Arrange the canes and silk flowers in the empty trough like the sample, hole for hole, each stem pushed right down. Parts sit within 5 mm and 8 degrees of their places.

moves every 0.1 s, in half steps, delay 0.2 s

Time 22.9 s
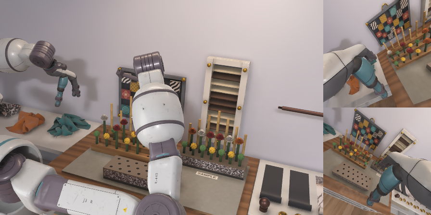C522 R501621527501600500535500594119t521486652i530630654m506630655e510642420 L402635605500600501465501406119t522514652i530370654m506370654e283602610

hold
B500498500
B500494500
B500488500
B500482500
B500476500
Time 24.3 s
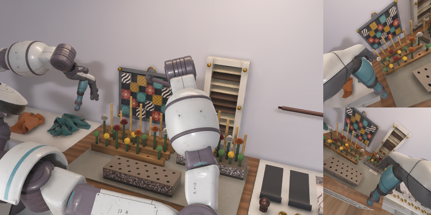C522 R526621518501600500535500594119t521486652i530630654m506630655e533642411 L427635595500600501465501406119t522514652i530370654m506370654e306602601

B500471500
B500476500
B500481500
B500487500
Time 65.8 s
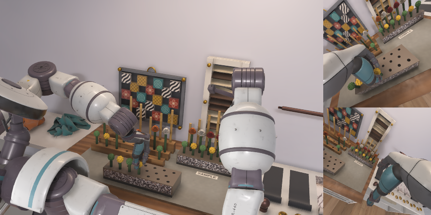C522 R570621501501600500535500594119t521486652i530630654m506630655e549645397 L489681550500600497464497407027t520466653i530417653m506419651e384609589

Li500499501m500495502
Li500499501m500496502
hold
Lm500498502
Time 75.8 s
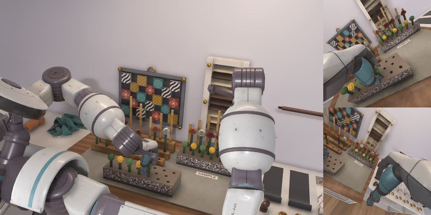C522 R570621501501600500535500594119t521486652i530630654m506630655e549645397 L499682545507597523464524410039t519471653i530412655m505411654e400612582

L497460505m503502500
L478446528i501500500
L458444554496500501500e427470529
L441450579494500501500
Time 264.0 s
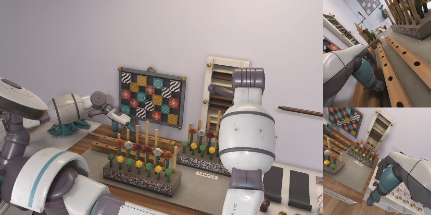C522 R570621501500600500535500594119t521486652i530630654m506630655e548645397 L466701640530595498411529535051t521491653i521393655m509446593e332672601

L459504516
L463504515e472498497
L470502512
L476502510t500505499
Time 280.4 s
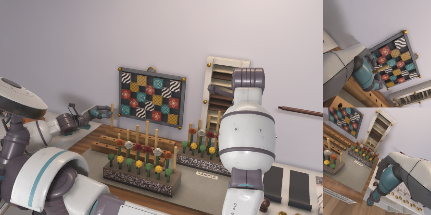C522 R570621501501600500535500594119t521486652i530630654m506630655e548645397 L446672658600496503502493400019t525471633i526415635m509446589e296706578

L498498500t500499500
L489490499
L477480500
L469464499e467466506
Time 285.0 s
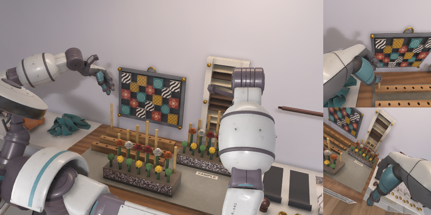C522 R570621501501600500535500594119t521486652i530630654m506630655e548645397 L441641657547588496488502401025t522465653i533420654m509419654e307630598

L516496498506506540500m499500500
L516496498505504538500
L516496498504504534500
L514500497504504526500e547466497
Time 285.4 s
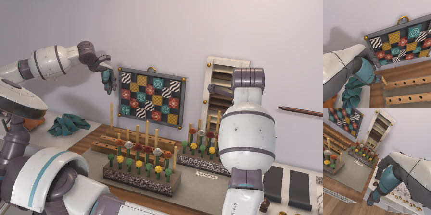C522 R570621501501600500535500594119t521486652i530630654m506630655e549645397 L443640656520598498483502401026t522465653i533419654m509419655e320620599

L508504498502502518500
L502504500
hold
hold
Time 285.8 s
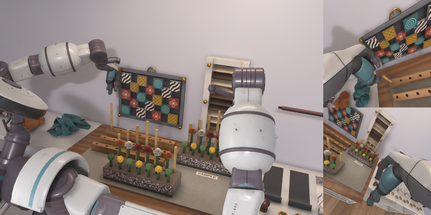C522 R570621501500600500535500594119t521486652i530630654m506630655e548645397 L445640656501600500481500402026t522465653i533419654m509419655e330613599

hold
hold
L500516500
L500536502
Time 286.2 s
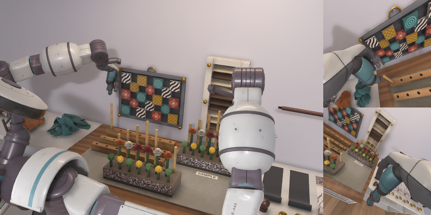C522 R570621501501600500535500594119t521486652i530630654m506630655e548645397 L445640656500600500481500402026t522465653i533419654m509419655e331613599

L500562502
L500576502e489530507
L500578500500502500500
L500566500
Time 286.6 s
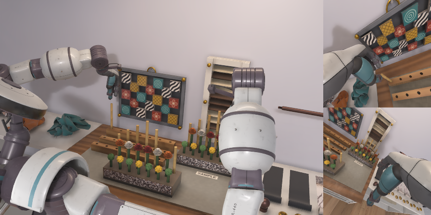C522 R570621501501600500535500594119t521486652i530630654m506630655e548645397 L445648656500600500481500402026t522465653i533419654m509419655e330617600

L500548500
L500532500
L500516500
hold
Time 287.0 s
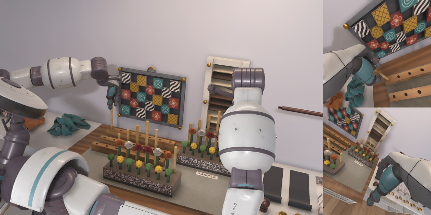C522 R570621501501600500535500594119t521486652i530630654m506630655e548645397 L445661656500600500480500402026t522465653i533419654m509419655e328623601

hold
hold
Lt499497500i499502500m499504498
Lt500494499i498504499
Lt500494499i498504499m499504498
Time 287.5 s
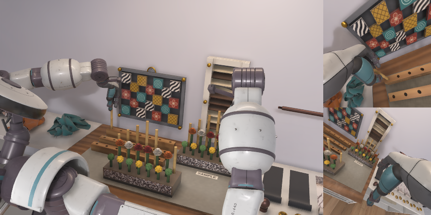C522 R570621501501600500535500594119t521486652i530630654m506630655e548645397 L445662656500600500480500402025t522465653i533419654m509419655e328624601

Lt501494499i499504499m499504498
Lt501495499i499505498m499504498
Lt501495499m499504498
Lt501495500i499504499m499504498
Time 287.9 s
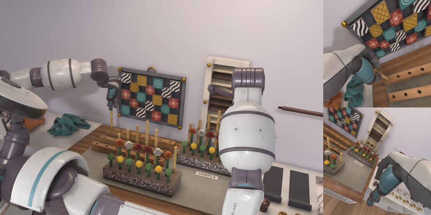C522 R570621501501600500535500594119t521486652i530630654m506630655e548645397 L445662656500600500480500402013t522458652i531424653m507424652e328624601

Lt500496500i500504499m499504498
Lt501496500i500504499m500504498
Lt501494499i500504499m500504498
Lt501493498i500504498m500504498
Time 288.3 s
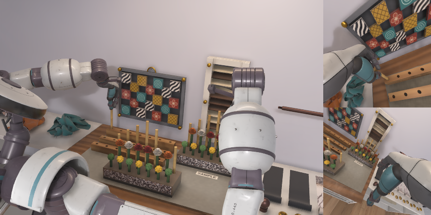C522 R570621501501600500535500594119t521486652i530630654m506630655e548645397 L445662656500600500480500402003t523453652i531429651m506429649e328624601

Lt500493498i500504499m500504498
L500496500
L500480500
L500458500t500495498i499502499
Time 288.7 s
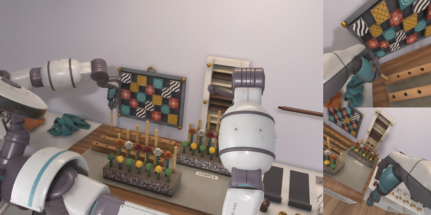C522 R570621501501600500535500594119t521486652i530630654m506630655e548645397 L445662656500600500480500402000t523451652i531432651m506431648e328624601

L500432500e509466494
L500416500e508454490
L500406500e514454490
L503408495e516456490
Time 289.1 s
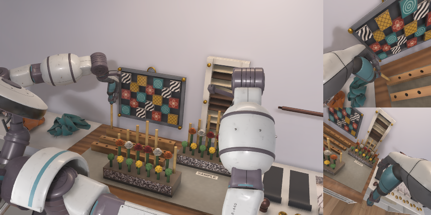C522 R570621501501600500535500594119t521486652i530630654m506630655e548645397 L445652656500600500480500402000t523451652i530432651m506431648e329621601

L520426474e529458491
L541448449500498502500
L560472425500496500500
L568490411500496500500e550478494
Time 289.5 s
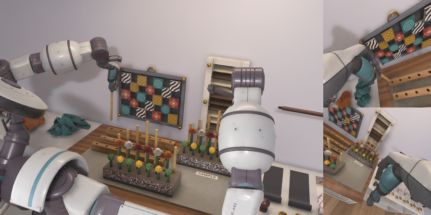C522 R570621501501600500535500594119t521486652i530630654m506630655e548645397 L447636653500600500480500402000t523451652i530432651m506431648e332611599

L571502404500496500500e554480493
L571504404498496500500e560480491
L571506404498494500500e570486491
L571506406498494500500e571486488
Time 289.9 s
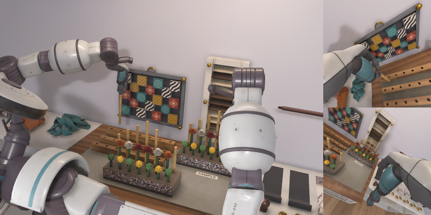C522 R570621501501600500535500594119t521486652i530630654m506630655e548645397 L461634635501600501483501401000t523451652i530432651m506431648e342607597

L573510405498494500500e573488486
L573508405498494499500e576486483
L571510406498494499500e580488480
L571508406498494500500e581488476
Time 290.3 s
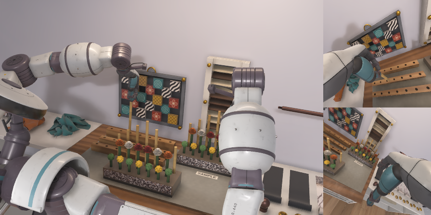C522 R570621501501600500535500594119t521486652i530630654m506630655e549645397 L476635615501600499488499401000t523451652i530432651m506431648e356604595

L571510406498494500500e582492473
L571510406498494500500e585490469
L571512406498494499500e584494467
L571512406498494499500e585496462
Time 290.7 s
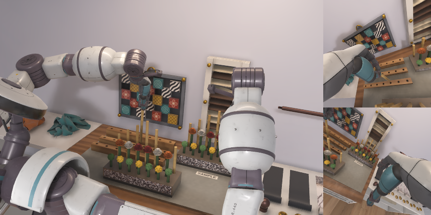C522 R570621501501600500535500594119t521486652i530630654m506630655e548645397 L491637596501600498492498400000t523451652i530432651m506431648e373601590

L569514406498494500500e582478451
L569514406500496500500e572446435
L565512414500496498500e565440430
L557512422e558464442
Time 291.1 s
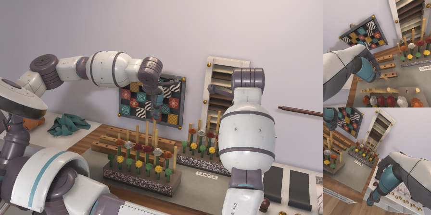C522 R570621501501600500535500594119t521486652i530630654m506630655e548645397 L505640577501600497496497400000t523451652i530432651m506431648e390599582

L540512445e549492463
L527512467
L513508486
hold
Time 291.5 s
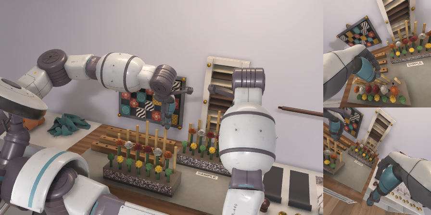C522 R570621501501600500535500594119t521486652i530630654m506630655e548645397 L516643562502600497498497400000t523451652i530432651m506431648e403591570

hold
hold
hold
hold
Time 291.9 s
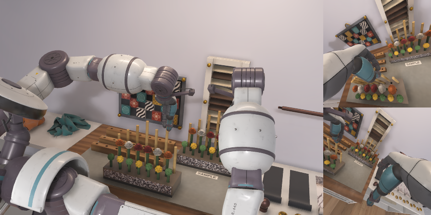C522 R570621501501600500535500594119t521486652i530630654m506630655e548645397 L517643561502600497498497400000t523451652i530432651m506431648e404592570

L500506494
L499512488
L499516488
L500516492
L501514496
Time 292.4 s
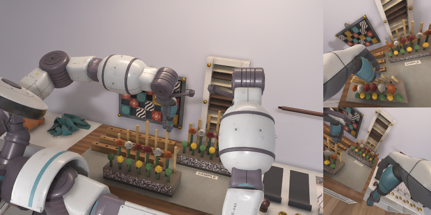C522 R570621501501600500535500594119t521486652i530630654m506630655e548645397 L517644560502600497498497400000t523451652i530432651m506431648e405592570

L502514500
L500518500
L500524500
L498530499502500500500
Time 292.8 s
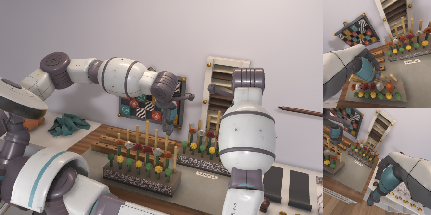C522 R570621501501600500535500594119t521486652i530630654m506630655e548645397 L517647559502600497498497400000t523451652i530432651m506431648e405594570

L495534497
L495538495503498497500e498508507
L495536495e499506504
L497528497
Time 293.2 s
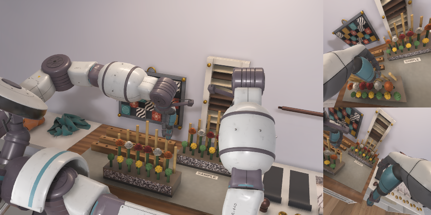C522 R570621501501600500535500594119t521486652i530630654m506630655e548645397 L516653559503600498498498400000t523451652i530432651m506431648e406596571

L498520499
L500510500
hold
hold
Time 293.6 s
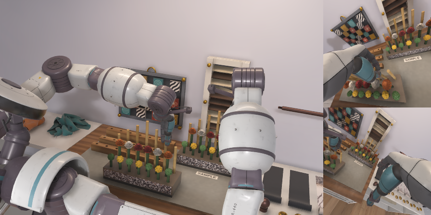C522 R570621501501600500535500594119t521486652i530630654m506630655e548645397 L516659558504600499498499400000t523451651i530432651m506431648e406598572

Lt500502500i500498500m500498500
Lt500501499i499498500
Lt500501499
Lt501502499i499498500m501498500
Lt501503500m501498500
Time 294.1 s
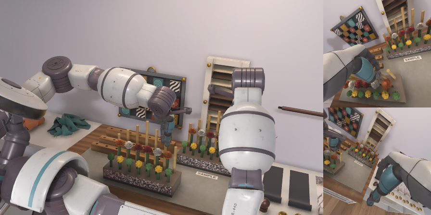C522 R570621501501600500535500594119t521486652i530630654m506630655e548645397 L516660558504600499498499400001t523452651i530430651m506430648e406598572

Lt500505501i500498500m501498500
Lt499504501i501498500m500498500
Lt498503501i501498500m499496502
Lt498502501i500496502m499496502
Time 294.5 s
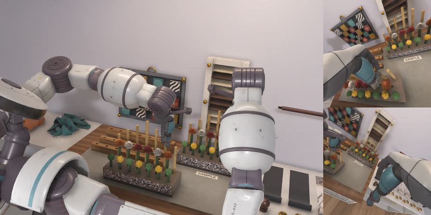C522 R570621501501600500535500594119t521486652i530630654m506630655e548645397 L516660558504600499498499400007t524455651i529428651m507428648e406598572

Li500495502m500496502
Lt499502501m500496502
Lt499502501i500495501m500496502
Lt499502501i500496501m500496502
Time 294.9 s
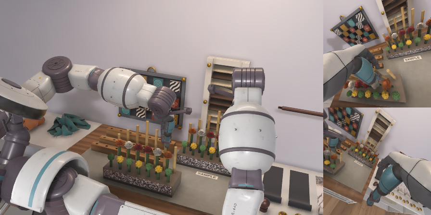C522 R570621501501600500535500594119t521486652i530630654m506630655e548645397 L516660558504600499498499400014t522459652i530424652m506423650e406598572

L500494500t500508500i504495502m503495503
L500478500t500511500i504493502m503493503
L496456501500502500500t500513500i503491501m502491502
L488432501t500512500i501489500m501489500
